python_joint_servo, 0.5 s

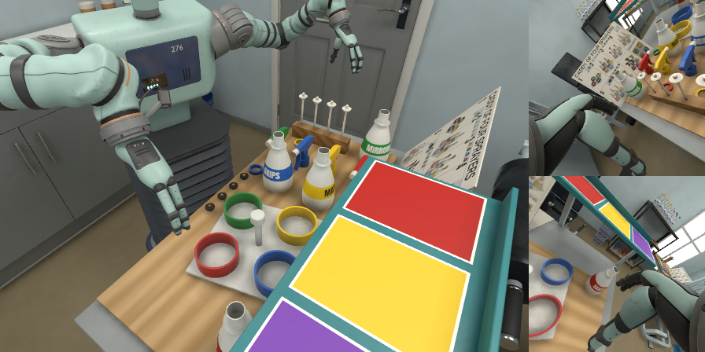R joints 101 71 -78 110 -132 85 -138, 544 -189 251, 0 0 -100, 100 0 0, 81, tips 13 -10 103, 20 89 104, 5 89 105. L joints -29 58 68 128 121 -109 39, 266 502 220, 0 0 -100, -100 0 0, 81, tips 13 10 103, 20 -89 104, 5 -89 105. Torso joints 232. Base. Camera 912 -263 607, -62 43 -66, 59 81 -2
right.servo_j([1.763, 1.247, -1.353, 1.927, -2.308, 1.488, -2.415])
right.gripper.move(0.081)
right.move_thumb(0.013, -0.010, 0.103)
right.move_index(0.020, 0.089, 0.104)
right.move_middle(0.005, 0.089, 0.105)
left.servo_j([-0.504, 1.019, 1.193, 2.234, 2.112, -1.902, 0.675])
left.gripper.move(0.081)
left.move_thumb(0.013, 0.010, 0.103)
left.move_index(0.020, -0.089, 0.104)
left.move_middle(0.005, -0.089, 0.105)
torso.move(0.232)
base.move(0.000, 0.000, 0.000)

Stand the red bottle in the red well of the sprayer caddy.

right.servo_j([1.752, 1.263, -1.349, 1.929, -2.300, 1.472, -2.420])
right.move_middle(0.006, 0.089, 0.105)
left.servo_j([-0.510, 1.028, 1.197, 2.253, 2.113, -1.899, 0.696])
left.move_middle(0.006, -0.089, 0.105)
base.move(0.003, -0.025, 0.036)
